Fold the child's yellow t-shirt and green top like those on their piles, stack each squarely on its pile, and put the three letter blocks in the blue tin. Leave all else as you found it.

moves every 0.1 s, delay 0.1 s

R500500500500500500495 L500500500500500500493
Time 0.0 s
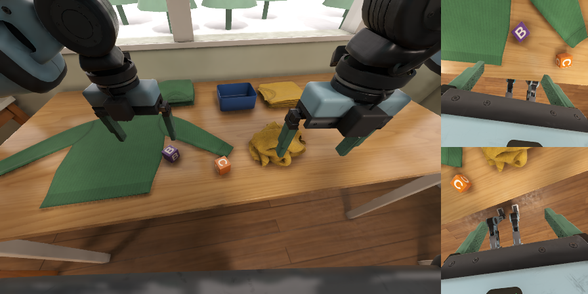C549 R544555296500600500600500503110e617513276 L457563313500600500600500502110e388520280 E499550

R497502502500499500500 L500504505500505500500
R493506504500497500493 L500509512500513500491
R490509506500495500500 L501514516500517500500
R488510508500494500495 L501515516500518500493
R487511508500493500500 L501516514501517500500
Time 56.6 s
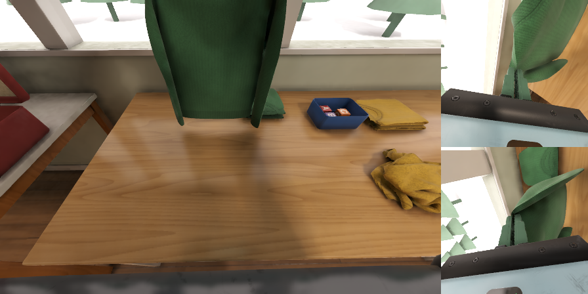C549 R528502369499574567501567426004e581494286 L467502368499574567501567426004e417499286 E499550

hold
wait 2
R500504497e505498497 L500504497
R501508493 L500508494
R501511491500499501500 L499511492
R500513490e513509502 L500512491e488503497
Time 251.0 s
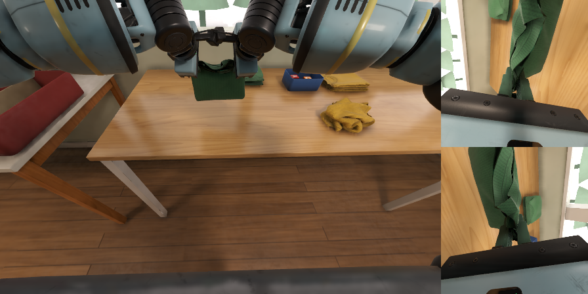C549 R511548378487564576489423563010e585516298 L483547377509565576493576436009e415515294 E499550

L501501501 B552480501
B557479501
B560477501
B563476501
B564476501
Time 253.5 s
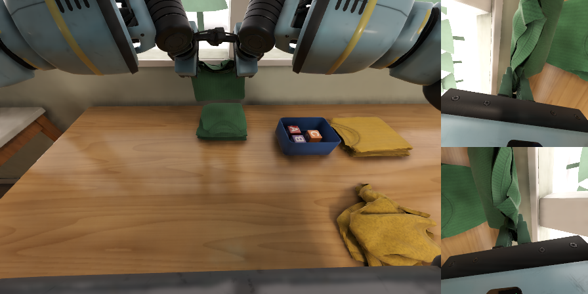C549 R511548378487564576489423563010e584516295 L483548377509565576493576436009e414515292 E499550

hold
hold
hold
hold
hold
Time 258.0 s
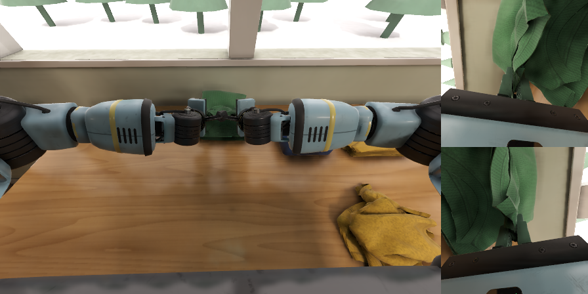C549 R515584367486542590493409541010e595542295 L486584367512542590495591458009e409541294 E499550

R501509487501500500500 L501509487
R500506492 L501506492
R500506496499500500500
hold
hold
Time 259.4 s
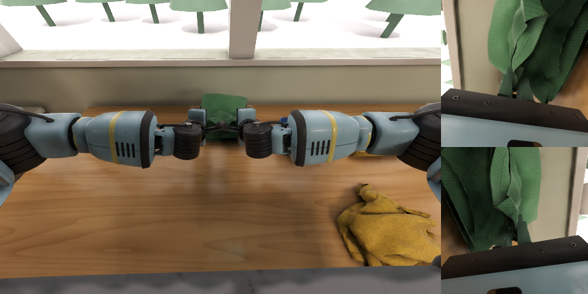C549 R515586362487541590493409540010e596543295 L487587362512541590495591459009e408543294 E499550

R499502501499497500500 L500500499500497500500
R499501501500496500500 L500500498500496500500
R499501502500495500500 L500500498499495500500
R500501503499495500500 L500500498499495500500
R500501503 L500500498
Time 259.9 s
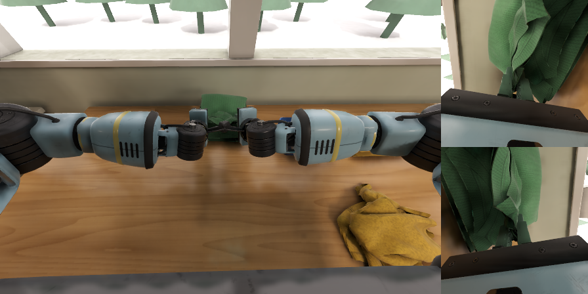C549 R515587363480541589491409540010e598543294 L487586361505541591498591459009e411543295 E499550

hold
R499501502500499499500 L500501500
hold
R500502501500500500500
hold
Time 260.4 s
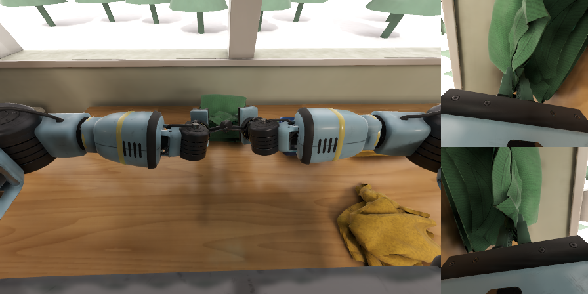C549 R515586363479542588490409540010e599543294 L487587361504541591498591459009e411544295 E499550

hold
R500499503500500500510e498495501 L500498500500499500510
R500496504500500500514 L500496501501499500514
R500496503500500500500 L500496501
R501497501 L500497500
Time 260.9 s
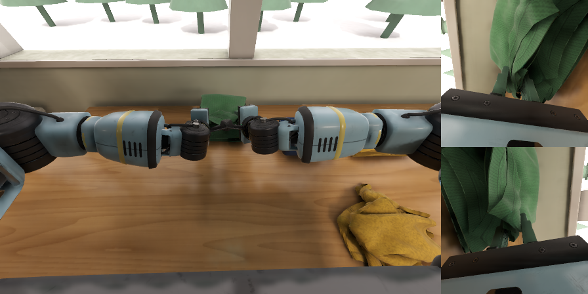C549 R515585364478541589490409540024e598541294 L487586361503541591499591459023e412543295 E499550

R501496499 L500496498
R500496495 L500497496
R501497490 L499498492
R502498486 L499498487e497497499
R502498482 L500498484e497497499
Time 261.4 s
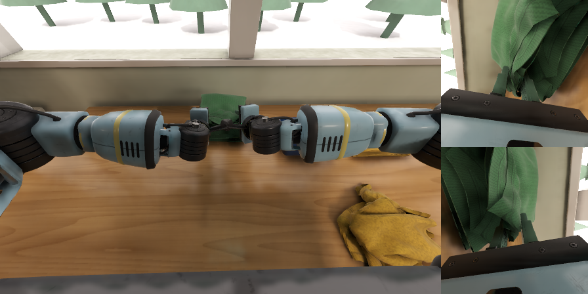C549 R516584361479541589490409540024e600541293 L487584358503541591499591459023e411542294 E499550

R502499479 L500498482500500501503e497498499
R503499478 L499499480e496500499
R504498477 L498499479500500500500e497499499
R505498477 L498498479500500500497e497498499
R506497478500500500504 L498496479e497498499
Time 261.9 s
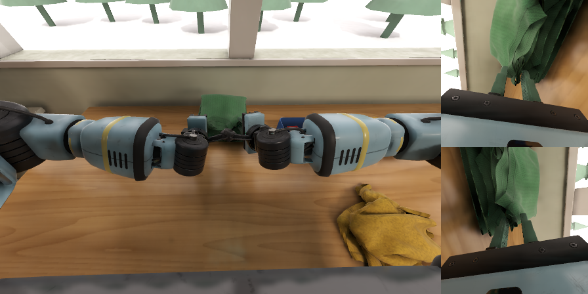C549 R517583349478541589490409540024e604541291 L486583347503541591498591460026e409542294 E499550

R508495479 L496495479500500500504e494499498
R511492479500500500503 L493493479500500500508e492498497
R515489478 L488490479e489495495
R518486477 L485487478e486491494
R521484476 L482484477
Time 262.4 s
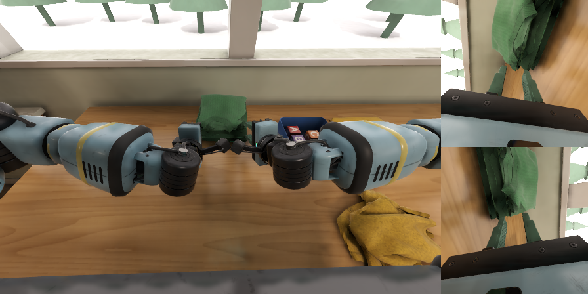C549 R524579337478541589490409540031e612538285 L481579336504540591498591460031e403539292 E499550

R521484477 L482485477
R513489486 L489490486
R504496496500500500503 L496497496500499500503
hold
hold
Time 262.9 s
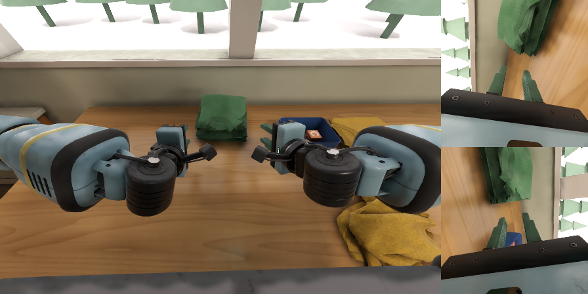C549 R531573329478541589490409540034e619536280 L475574328503540591498591460034e399537289 E499550

hold
hold
hold
R502500499496503501500 L497499499496499499500
R504499498492505501503 L495498497492497498503
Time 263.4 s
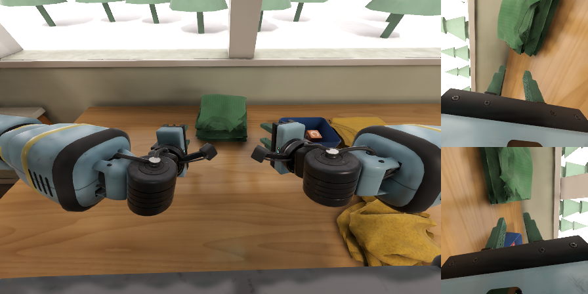C549 R531573329479542588491409541034e619536280 L475574328503541591499591459034e398537289 E499550

R504498497489506501500 L493497496490495497500
R505498496488507502504e496486502 L492498496488495497500
R506497496487507502500 L492498496487494497500e494492497
R505497495486508502505 L491497496487494496500e496492496
R506497495485509502500 L491496495486494496500e492492495
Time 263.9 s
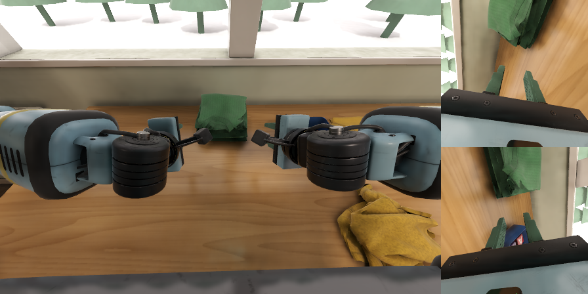C549 R534571327488560579500420560038e617529281 L471572326497560580508580441037e395533287 E499550

R506497494485509502500 L490497494485493496504
R506495494485509502500 L490495494485493496500
R506497493484509502503 L490496494484493496503
R506496494483509502500 L490496493484493496500
R506496494483509503500 L491495493484493496500
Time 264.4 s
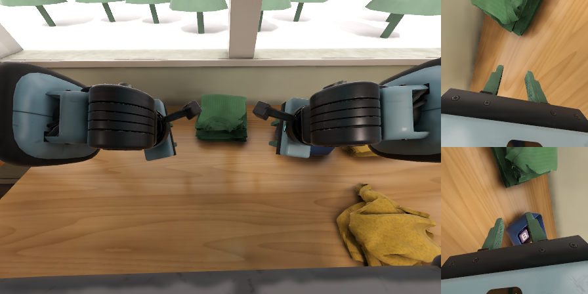C549 R537570324497578562513439578042e616525281 L466571323494579562521561424042e392531285 E499550

R506496493483509503500 L491495493484493496500
R506495493484509502503 L491495493484493496503
R506495493484509502500 L491495493485493496500
R506496493484509502500 L491494493485493496500
R505495493485509502500 L492494494486493496500
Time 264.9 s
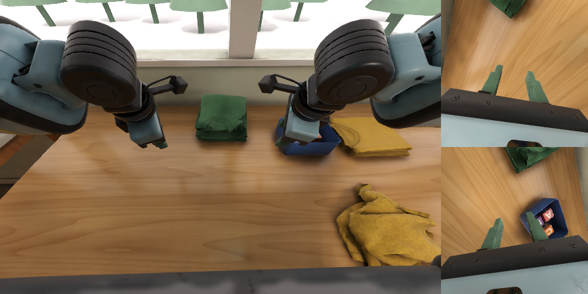C549 R540567320501595532532469590045e614522282 L461568319494595532537532413045e390530284 E499550

R504495494486508502503 L493495494486494496503
R504495494487507501500 L493496494487495497500e497497498
R504496494488507501500e497496501 L493496495488495497500e495492497
R503496495489507501500 L494495495489495497500e496494497
R503496496491505502500 L495495495491495498500e498498499
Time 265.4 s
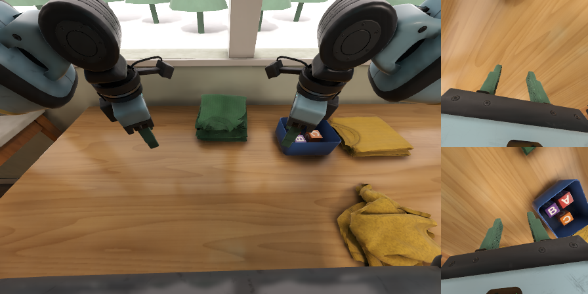C549 R543565316501600507546493589048e613521283 L457565316499600507548507413048e388528282 E499550

R502499497494503501500 L497498498495497499500e499501500
hold
hold
hold
hold
hold
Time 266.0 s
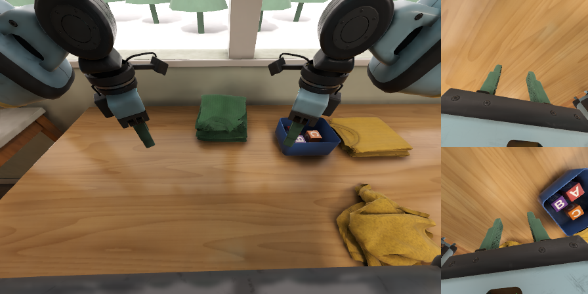C549 R543564316500600500549500587048e613521283 L456564315500600501551500414048e388529282 E499550

B499499500
B498496500
B497492500
B495489500
B494486500
B493483500
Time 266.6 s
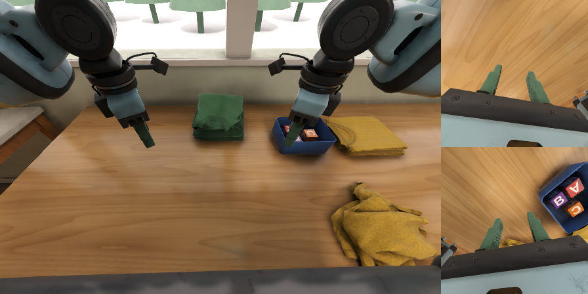C549 R543564316500600500549500587048e613521283 L456564315500600501551500414048e388529282 E499550

B491480500
B490478500
B489475500
B488473500
B488471500
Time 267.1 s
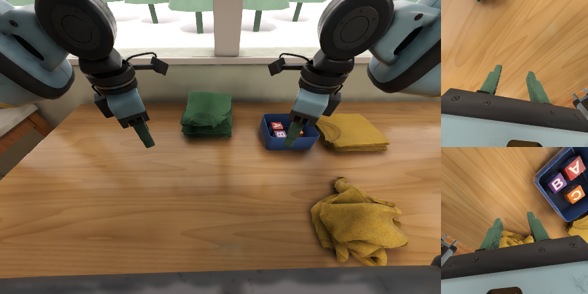C549 R543564316500600500549500587048e613521283 L456564315500600501551500414048e388529282 E499550

B487469499
B486467499
B485465500
B484463500
B484463500
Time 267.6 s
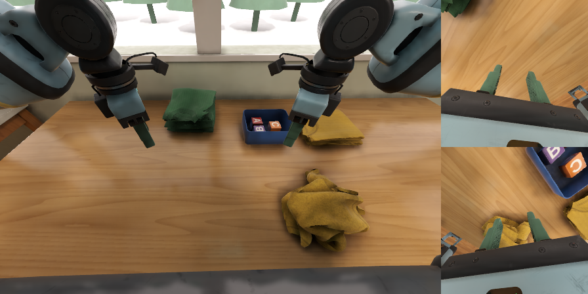C549 R543564316500600500549500587048e613521283 L456564315500600501551500414048e388529282 E499550

B484462500
B483462500
B483461500
B483461499
B483461499
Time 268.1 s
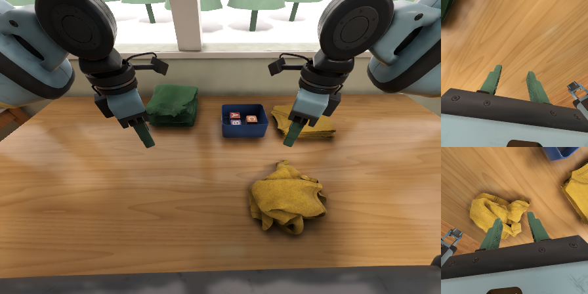C549 R543564316500600500549500587048e610521284 L456564315500600501551500414048e386529283 E499550

B484462500
B484463500
B484464500
B485465500
B486466500
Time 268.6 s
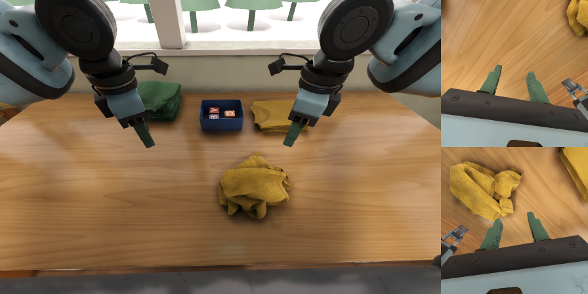C549 R543564316500600500549500587048e611521284 L456564315500600501551500414048e386529283 E499550

B486468500
B487470500
B488472500
B488474500
B489476500
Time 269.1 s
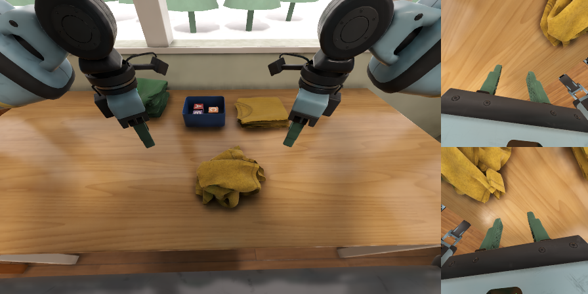C549 R543564316500600500549500587048e613521283 L456564315500600501551500414048e388529282 E499550

B491479499
B493482499
B494485500
B495488500
B496491500
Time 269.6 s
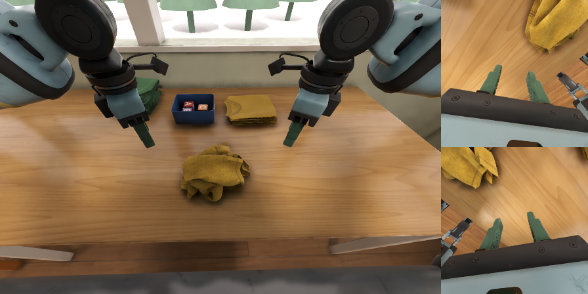C549 R543564316500600500549500587048e612521283 L456564315500600501551501414048e388529282 E499550

B497494500
hold
hold
hold
hold
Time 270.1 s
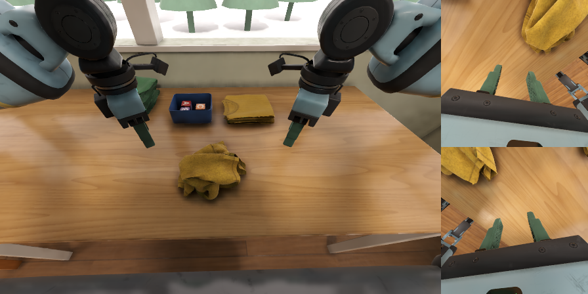C549 R543564316500600500549500587048e613521283 L456564315500600501551500414048e388529282 E499550

hold
R497504500501497504500
R494508500502494507500
R493510500503492509500
R491511500503491511500
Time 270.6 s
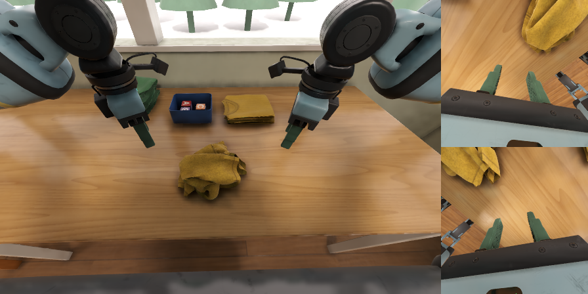C549 R541567316491600502542502591048e615525281 L456564315500600501551500414048e388529282 E499550

R490512500503490512500
R490513501503489513500
R489514500503489513500
R489514500503489513497
R489512500504489514500
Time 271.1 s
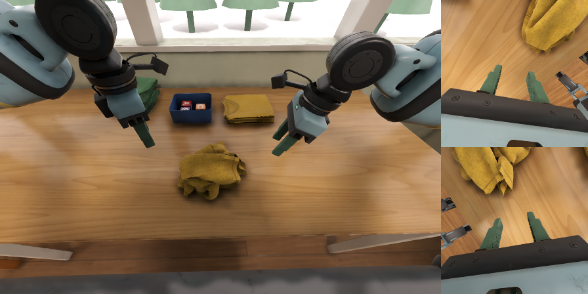C549 R535574316467594503522504598045e621534278 L456564315500600501551500414048e388529282 E499550

R490512499504489513500
R491512499503489512500
R491511500503490512500
R492510500503492511500
R494508499502494508500e503507496
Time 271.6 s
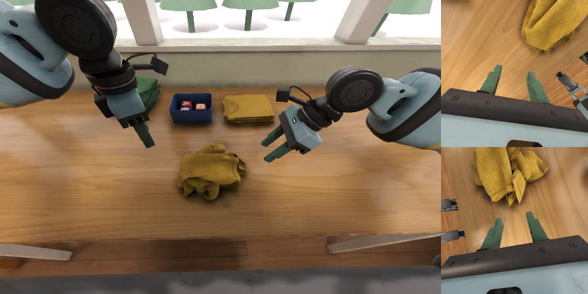C549 R530581315446584501502501600045e625543274 L456564315500600501551500414048e388529282 E499550

R496504499501496505500
hold
hold
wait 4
R499499500
hold
